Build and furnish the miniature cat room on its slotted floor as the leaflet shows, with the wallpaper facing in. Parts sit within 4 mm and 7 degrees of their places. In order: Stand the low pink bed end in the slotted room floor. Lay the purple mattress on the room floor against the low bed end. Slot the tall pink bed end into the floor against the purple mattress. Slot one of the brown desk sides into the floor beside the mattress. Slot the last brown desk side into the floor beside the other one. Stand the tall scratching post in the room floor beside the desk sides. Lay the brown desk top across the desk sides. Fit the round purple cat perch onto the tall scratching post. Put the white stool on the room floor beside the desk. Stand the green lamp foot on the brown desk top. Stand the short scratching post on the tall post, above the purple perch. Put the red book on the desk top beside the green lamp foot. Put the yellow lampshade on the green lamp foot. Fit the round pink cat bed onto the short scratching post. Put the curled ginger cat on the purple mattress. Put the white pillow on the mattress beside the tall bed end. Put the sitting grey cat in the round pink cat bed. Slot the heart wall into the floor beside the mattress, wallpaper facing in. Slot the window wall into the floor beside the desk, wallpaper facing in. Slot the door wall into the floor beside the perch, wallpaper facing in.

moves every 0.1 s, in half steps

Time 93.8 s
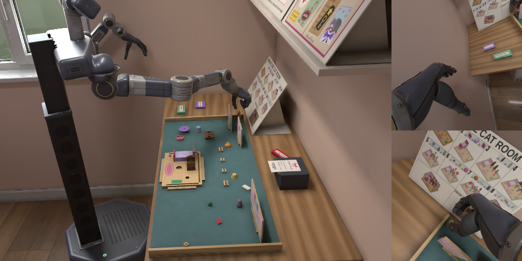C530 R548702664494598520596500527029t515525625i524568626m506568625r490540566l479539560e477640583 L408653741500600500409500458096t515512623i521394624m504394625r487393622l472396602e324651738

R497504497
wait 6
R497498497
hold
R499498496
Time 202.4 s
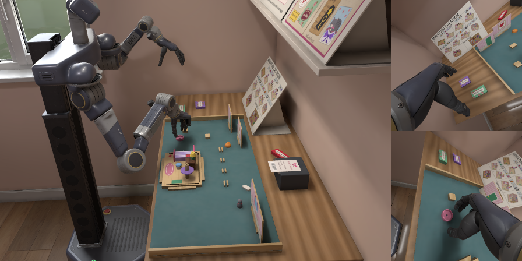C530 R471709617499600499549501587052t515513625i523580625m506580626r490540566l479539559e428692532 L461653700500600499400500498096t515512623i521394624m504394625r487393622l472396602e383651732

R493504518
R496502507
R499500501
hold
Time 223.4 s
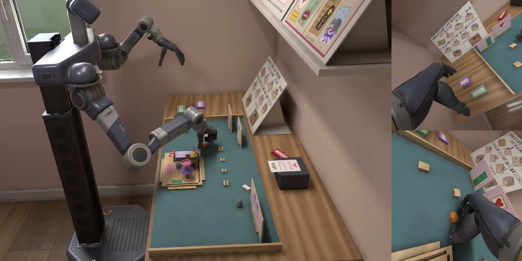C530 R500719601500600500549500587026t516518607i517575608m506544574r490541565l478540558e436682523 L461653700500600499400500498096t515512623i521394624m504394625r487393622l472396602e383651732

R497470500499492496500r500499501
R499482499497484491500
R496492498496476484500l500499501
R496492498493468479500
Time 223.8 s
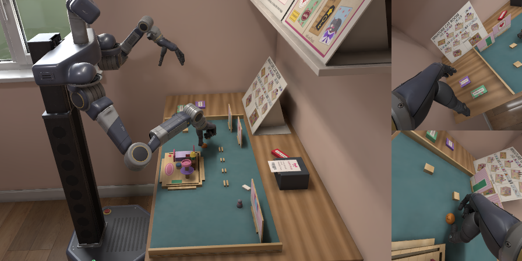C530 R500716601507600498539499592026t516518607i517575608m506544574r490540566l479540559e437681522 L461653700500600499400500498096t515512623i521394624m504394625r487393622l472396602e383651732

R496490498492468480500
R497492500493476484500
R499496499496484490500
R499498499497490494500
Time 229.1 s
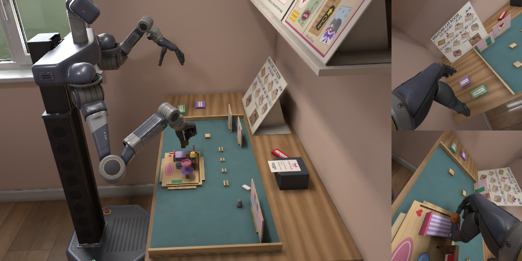C530 R479705579521598494526500597016t517521607i518561608m507544567r490542560l479540554e416683507 L461653700500600499400500498096t515512623i521394624m504394625r487393622l472396602e383651732

R464528462i500495498l500501498
R479528481m500501498r499501498
R490522493i501496499
R496512496t500500499i501497499
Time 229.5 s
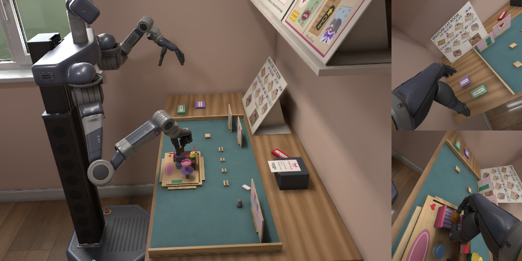C530 R475711575521598494526500596016t517522607i518561608m507545565r490542558l478541553e405687507 L461653700500600499400500498096t515512623i521394624m504394625r487393622l472396602e383651732

R499504499m500499501r500499501l500500501
Rm500499502r500499502
Rt500501499l501499502
hold
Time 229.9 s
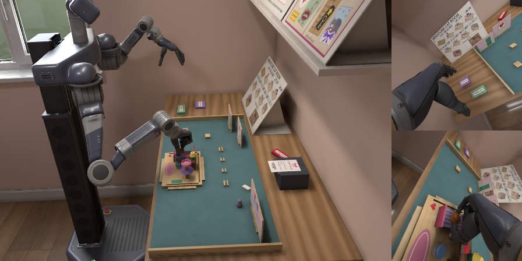C530 R475711575521598494526501596017t517521606i518561608m507544567r490541560l479540554e405687507 L461653700500600500400500498096t515512623i521394624m504394625r487393622l472396602e383651732

hold
hold
hold
R497508500503500500500
R497516500
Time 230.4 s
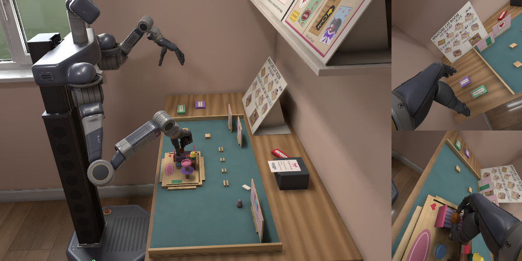C530 R475712575520598494526500596017t517521606i518561608m507544567r490541560l479540555e404688508 L461653700500600500400500498096t515512623i521394624m504394625r487393622l472396602e383651732

R496518498
R499512499
R499506499
hold
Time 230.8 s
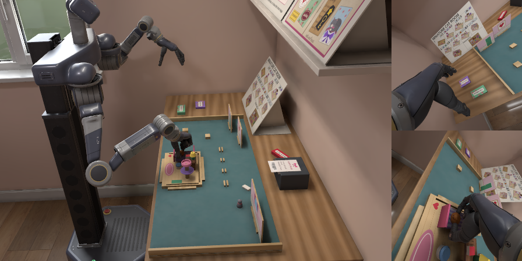C530 R475714575520598495526499596016t517521606i519561608m507544567r490541560l479540555e403689509 L461653700500600500400500498096t515512623i521394624m504394625r487393622l472396602e383651732

hold
Rt500501500i500498499m500500501
Ri500499500m500500501
Rt500499500i500501500m500500499
Rt500497500i500502500m500500499
Rt498496500i500504500
Rt498496501i500505500
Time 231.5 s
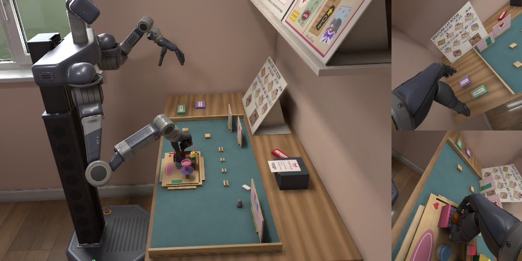C530 R475715575520598495526500596021t516518607i518563607m507544567r490541560l479540555e403689509 L461653700500600499400500498096t515512623i521394624m504394625r487393622l472396602e383651732

Rt499497501i498513500m500500503r500500502l500500502
Rt501500500i498513500m500500505r500498503l500499503
Rt501502499i497511500m500500506r500498503l500499504
Rt501502499i499504500r500499503
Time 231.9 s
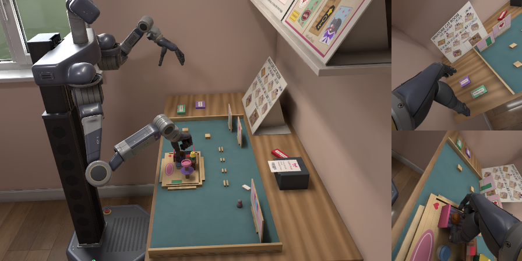C530 R475715575520598495526500596028t516518607i516577607m507543572r490539563l478539558e403689509 L461653700500600499400500498096t515512623i521394624m504394625r487393622l472396602e383651732

Ri500498500
Rt500502500i500496500m500500501
Rr500501501
Ri500498500
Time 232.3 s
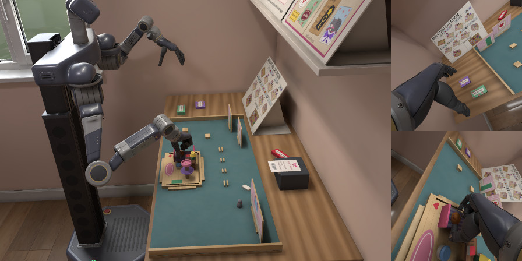C530 R475715575520598495526500596024t516519606i516574607m507544574r490540565l479539559e402689509 L461653700500600500400500498096t515512623i521394624m504394625r487393622l472396602e383651732

Rr500500501
R499490499
R499478499
R497462500
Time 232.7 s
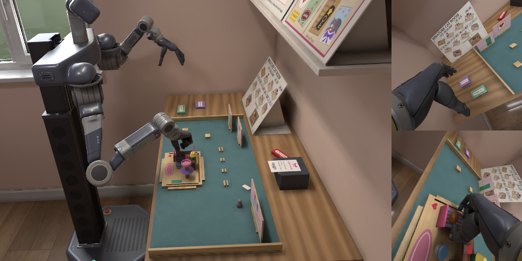C530 R475711575520598495526500596024t516520606i516573607m507544574r490540566l479539559e404688508 L461653700500600500400500498096t515512623i521394624m504394625r487393622l472396602e383651732

R499450501
R500456500
R497468500
R497482500
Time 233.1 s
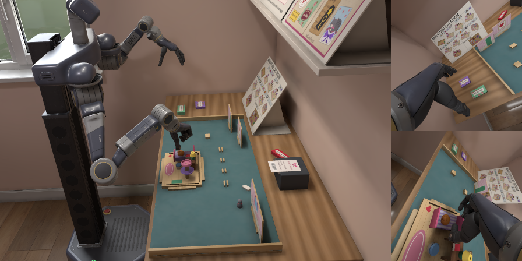C530 R475703575521598495526499596024t516520606i516573607m507544574r490540566l479539559e408685506 L461653700500600500400500498096t515512623i521394624m504394625r487393622l472396602e383651732

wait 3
Rt501500501i500501502
Rt501496508i498508510
Rt501485516i498520517
Rt499474516i499526514
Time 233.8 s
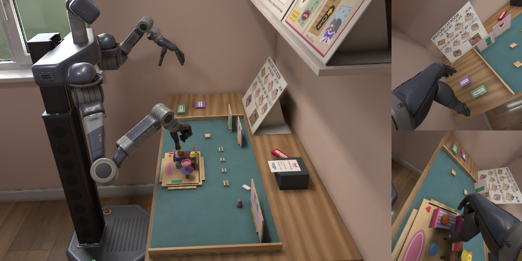C530 R475703575520598495526500596033t517515615i514583619m507544574r490540566l479539559e409685506 L461653700500600500400500498096t515512623i521394624m504394625r487393622l472396602e383651732

Rt499473508i501520506
Rt499483501i501512499
Rt499492499
hold
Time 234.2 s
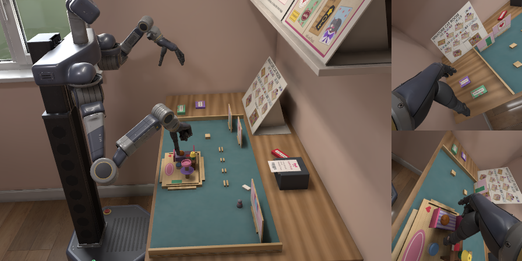C530 R475703575520598495526500596071t516488623i515605624m507544574r490540566l479539559e409685506 L461653700500600500400500498096t515512623i521394624m504394625r487393622l472396602e383651732

hold
hold
R499484499t500508501i500492501
R502468496500502500500t500516501i500488501
R509446489503510500500t500515501i500488501
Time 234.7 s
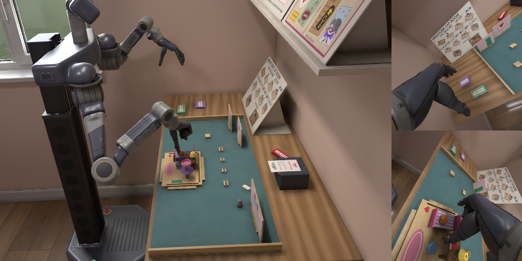C530 R476700575520598495527500596060t515496624i515597626m507544574r490540566l479539559e411683505 L461653700500600500400500498096t515512623i521394624m504394625r487393622l472396602e383651732

R519434482506520500500t500512500i500493499e530470482
R532444470507534502500t500513500i500491499
R545466457508546503500t500512500i500489500
R551490454511552503500t500505500i500488500
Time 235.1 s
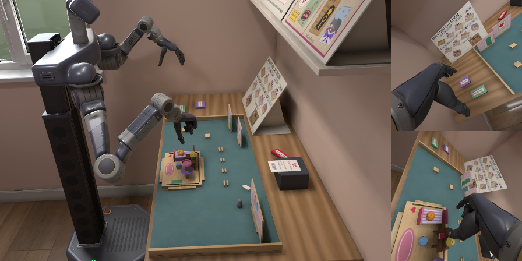C530 R483689569518598495549495587037t515512625i515585625m507544574r490540566l479539559e415679502 L461653700500600499400500498096t515512623i521394624m504394625r487393622l472396602e383651732

R552504453510552502500t500503500i500495500
R551514452510552502500t500499500i500499500
R552516453510552502500t500505500i501496500m500500499r500500499l500500499
R552518453508552503500t500501500i500498500m500500501r500501500l500500501
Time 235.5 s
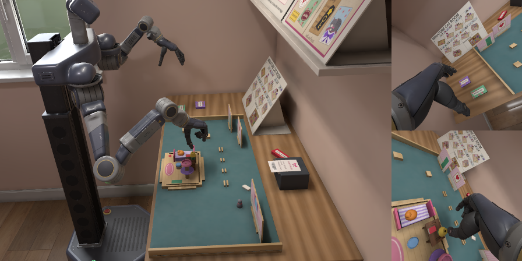C530 R494691559514599497579491561032t515515625i515579625m507544574r490540566l478539559e414682505 L461653700500600500400500498096t515512623i521394624m504394625r487393622l472396602e383651732

R552518453507552502500t500503500i500496500m499500500l501500500e508506509
R552518453507554502500t499500500i499501500m500500501r500500501l501500501e512502510
R552518453506554503500e520502512
R551518454506552503500e525500515
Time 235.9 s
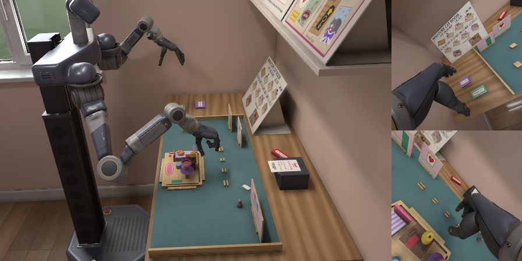C530 R506695549510600498597491524029t515517625i515577625m506543574r490540566l479539560e417683507 L461653700500600500400500498096t515512623i521394624m504394625r487393622l472396602e383651732

R551518454504552502500e529498513
R552516453504554502500e535494514
R552516453506554503500e539490515
R552518453504554504500e543484517
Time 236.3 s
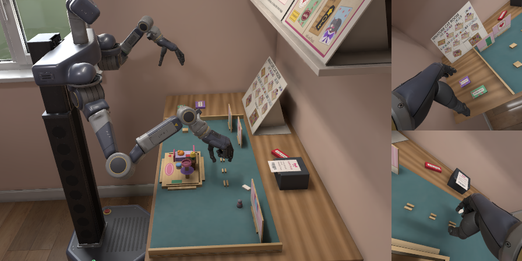C530 R517699539506600499598494484029t515517625i515577625m507544574r490540566l479539560e424682510 L461653700500600500400500498096t515512623i521394624m504394625r487393622l472396602e383651732

R552518453503552503500e548480518
R552516453501552504500e552478520
R551518454501554504500e555474522
R549518456501552504500e555470525
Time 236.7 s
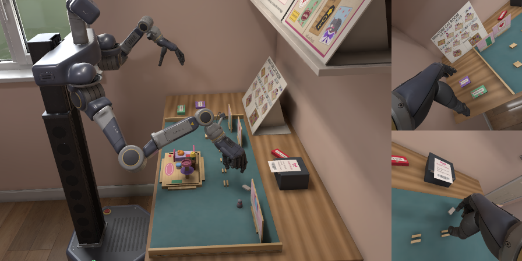C530 R529704528502600500584498446029t515517625i515577625m507544574r490540566l479539560e435677515 L461653700500600500400500498096t515512623i521394624m504394625r487393622l472396602e383651732

R546520459500548503500e553466530
R535522467501536501500
R523522478500524500500
R510518488500514500500
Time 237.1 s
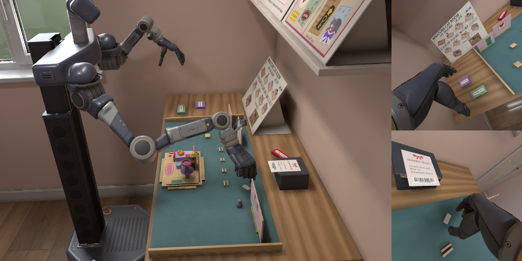C530 R537709521500600500566500425029t515517625i515577625m507544574r490540566l479539560e444671520 L461653700500600500400500498096t515512623i521394624m504394625r487393622l472396602e383651732

R502510496
R499506499
hold
hold
